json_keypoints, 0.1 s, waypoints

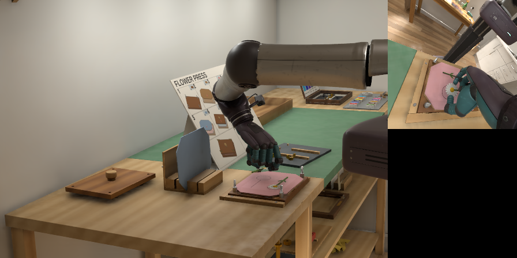R 525 -62 40, 0 -1 -100, -100 2 0, 18, tips 17 23 107, 17 69 107, 6 44 66, -10 41 60, -22 41 54. Base. Camera -477 1111 505, 72 -66 -22, -68 -73 -4
{"arm": {"points": [525.5, -60.4, 160.1, 544.7, -62.5, 40.1, 506.3, -61.7, 40.1], "thumb": [16.6, 23.4, 106.5], "index": [17.0, 69.2, 107.4], "middle": [6.0, 44.4, 66.3], "ring": [-10.2, 40.9, 59.6], "little": [-21.6, 40.7, 54.1]}, "base": [0.0, 0.0, 0.000]}

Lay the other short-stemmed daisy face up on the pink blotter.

{"arm": {"points": [525.3, -59.9, 143.0, 543.0, -61.3, 23.0, 507.5, -60.8, 23.0], "thumb": [16.6, 25.0, 105.5], "index": [16.9, 67.0, 106.2], "middle": [6.0, 44.4, 66.2], "ring": [-10.4, 41.1, 59.3], "little": [-21.1, 40.3, 54.5]}, "base": [0.1, 0.4, 0.000]}
